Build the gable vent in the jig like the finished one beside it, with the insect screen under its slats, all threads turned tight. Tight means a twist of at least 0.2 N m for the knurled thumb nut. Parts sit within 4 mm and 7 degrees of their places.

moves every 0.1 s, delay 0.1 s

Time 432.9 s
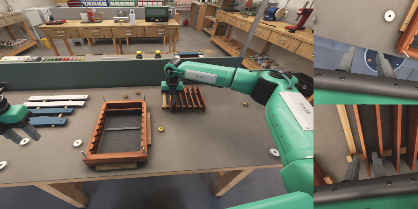C542 R520624392500600500600500499026e596560338 L394592311500600500598500518045e339551237 E490542

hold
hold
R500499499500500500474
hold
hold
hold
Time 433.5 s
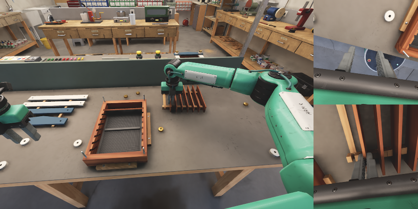C542 R520624392500600500600500499005e596560339 L394592311500600500598500518045e339551237 E490542

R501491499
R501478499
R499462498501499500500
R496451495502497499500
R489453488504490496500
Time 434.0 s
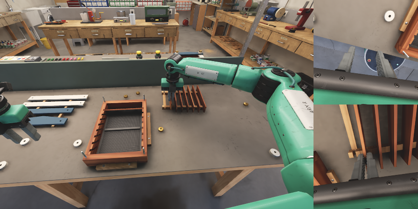C542 R520616392500600500600500500006e596557338 L394592311500600500598500518045e339551237 E490542

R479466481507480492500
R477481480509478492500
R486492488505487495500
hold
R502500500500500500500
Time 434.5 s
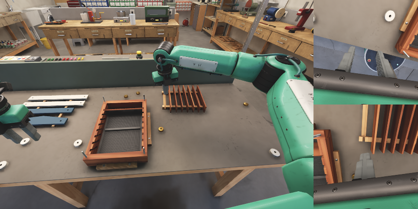C542 R512601385508599512596489525000e593547340 L394592311500600500598500518045e340551237 E490542

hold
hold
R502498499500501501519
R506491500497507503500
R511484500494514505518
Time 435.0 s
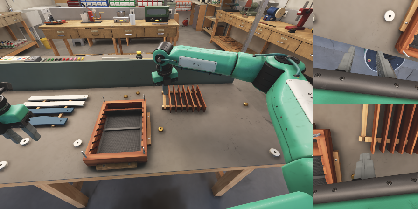C542 R512601385508599512596489525008e592547339 L394592311500600500598500518045e340551237 E490542

R514479501493518507500
R514480501493517507500
R509487500495511504500
hold
hold
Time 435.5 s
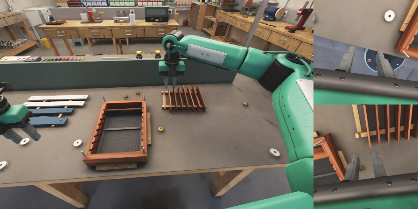C542 R517593386500600500600500500026e596546338 L394592311500600500598500518045e339551237 E490542

hold
hold
hold
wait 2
R504521504
R507542509500500501500
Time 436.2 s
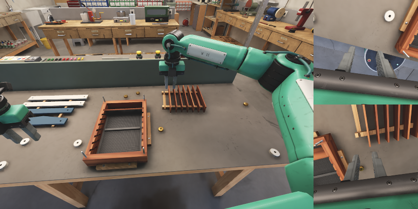C542 R517593386501600500600499500026e596546338 L394592311500600500598500518045e339551237 E490542

R509553511500501501500
R508549510
R505542506
R503535502
R501525500
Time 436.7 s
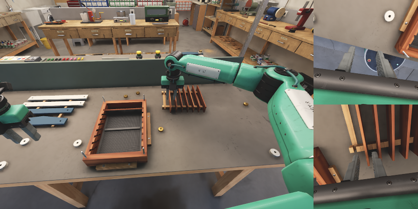C542 R520617390500600500600500499026e597558338 L394592311500600500598500518045e339551237 E490542

R501516499
R501507499
hold
hold
hold
hold
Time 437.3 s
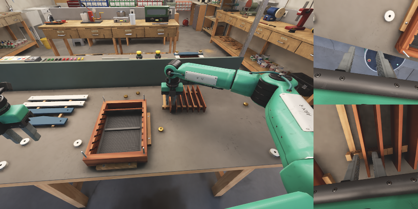C542 R520625391500600500600500499026e597562338 L394592311500600500598500518045e339551237 E490542

hold
R500498499
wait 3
R501499500500500500474
hold
hold
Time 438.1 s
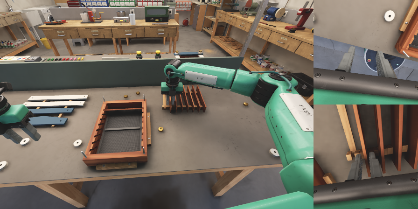C542 R520624391500600500600500499006e597561338 L394592311500600500598500518045e339551237 E490542

hold
R501492499
R501478499
R499462497501499500500
R495451494502496499500e495474502
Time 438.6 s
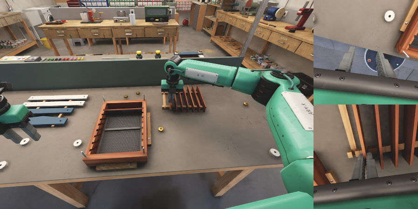C542 R520619391500600500600500499005e597560338 L394592311500600500598500518045e339551237 E490542

R488453488504490496500
R480466481508481492500
R474481477510474490500
R471488476511471489500
R472493477512471489500
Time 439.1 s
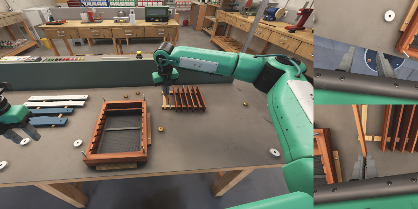C542 R511601383509599514595487528005e593548339 L394592311500600500598500518045e339551237 E490542

R473495479512471489500
R474497480511472489500
R473497479511472489500
R473498478512472489500
R473497479512471489500
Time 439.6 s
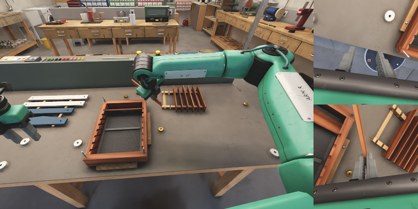C542 R496600372514590541564460566005e582542341 L394592311500600500598500518045e340551237 E490542

R473497479512471489500
R471497478511471489500
R469498476512472489500
R467500475512472489500
R471505479510476491500
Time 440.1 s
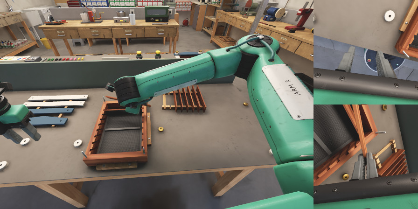C542 R481599361503577564515436576005e569535342 L394592311500600500598500518045e340551237 E490542

R481513487506484495500
R491522496503492498500
R497529503
R500525505500500500500
R501513502
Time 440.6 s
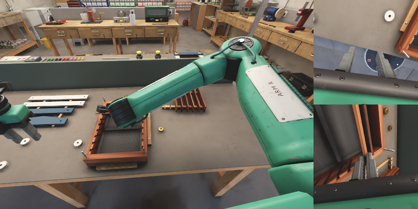C542 R473609358495571570495430571005e560537343 L394592311500600500598500518045e340551238 E490542

hold
hold
hold
R501501504500499501500
R501504509500499503500
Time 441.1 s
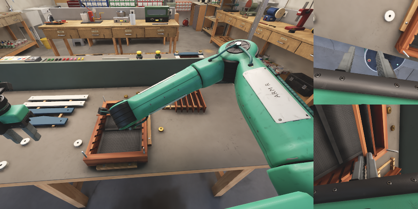C542 R473611358495572570495430571005e559539343 L394592311500600500598500518045e340551237 E490542

R501505509
R501505506
R501504501500500501500
R502503499500501502500
R503503500500502502500
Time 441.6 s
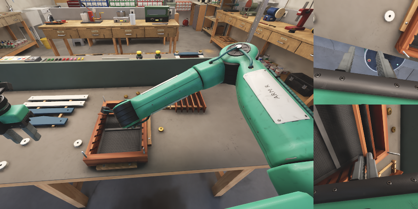C542 R473614361492572569497430572005e561541344 L394592311500600500598500518045e340551237 E490542

R503503502
R502503501500499498500
R501503500500497496500
R501503501500498496500
R501503503
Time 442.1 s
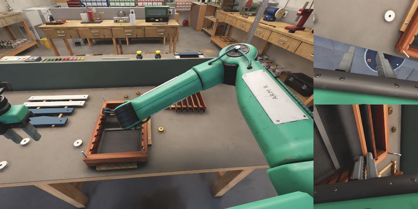C542 R473616362493571570495430571005e561542344 L394592311500600500598500518045e340551237 E490542

R500505505500501499500
R500506507
R500508508500501500500
R500509509
R500510510
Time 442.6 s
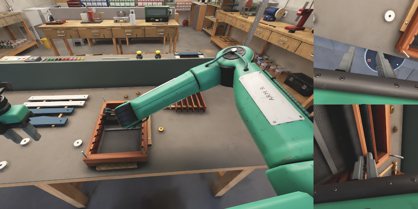C542 R473619366495571570495430571005e560543344 L394592311500600500598500518045e340551237 E490542

R500510510500500500500
R500506506
hold
R501499499
hold
R501499499500500500510
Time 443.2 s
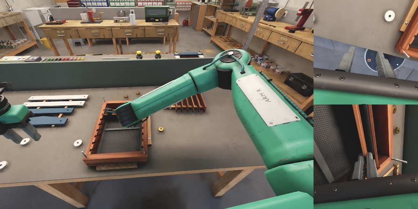C542 R472623369495571570495430571005e559546344 L394592311500600500598500518045e340551237 E490542

R501499499500500500508
hold
hold
R501497497
R502484488
